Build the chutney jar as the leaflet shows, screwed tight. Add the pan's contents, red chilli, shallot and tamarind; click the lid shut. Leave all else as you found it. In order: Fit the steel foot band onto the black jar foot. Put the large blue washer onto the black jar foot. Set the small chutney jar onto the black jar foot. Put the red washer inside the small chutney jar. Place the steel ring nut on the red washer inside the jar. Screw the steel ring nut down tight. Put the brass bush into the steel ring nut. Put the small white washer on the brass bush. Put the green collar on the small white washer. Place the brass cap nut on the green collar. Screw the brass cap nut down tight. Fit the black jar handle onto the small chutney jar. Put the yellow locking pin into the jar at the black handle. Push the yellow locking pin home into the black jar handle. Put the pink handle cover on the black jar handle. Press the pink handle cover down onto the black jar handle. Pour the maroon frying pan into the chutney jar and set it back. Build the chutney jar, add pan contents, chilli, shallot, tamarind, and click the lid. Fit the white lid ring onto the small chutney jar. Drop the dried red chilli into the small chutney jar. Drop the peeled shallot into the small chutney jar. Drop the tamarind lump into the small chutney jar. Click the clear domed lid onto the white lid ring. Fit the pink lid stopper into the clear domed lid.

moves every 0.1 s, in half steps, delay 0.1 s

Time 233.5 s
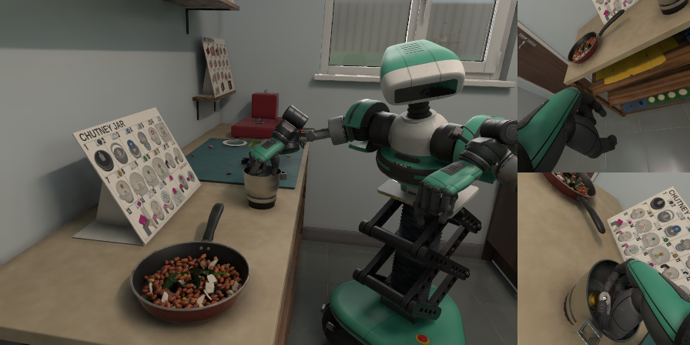C519 R506595502491599505418495442007t517530607i518561608m506544565r490542558l478541553e531583592 L599584426500600500598500517022t515479624i515427626m506457574r490460566l479461559e692583425

hold
hold
R500498498498502500500
R500500498
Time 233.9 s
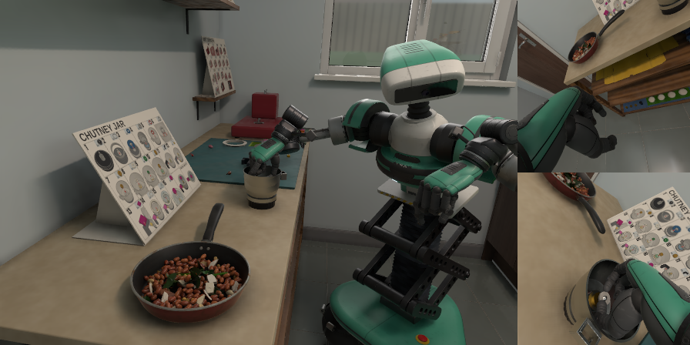C519 R506595502491599505418495442007t517530607i518561608m506544565r490542558l478541553e531583592 L599584426500600500598500517022t515479624i515427626m506457574r490460566l479461559e692583425

R502504500
R502506500
R500500500
hold
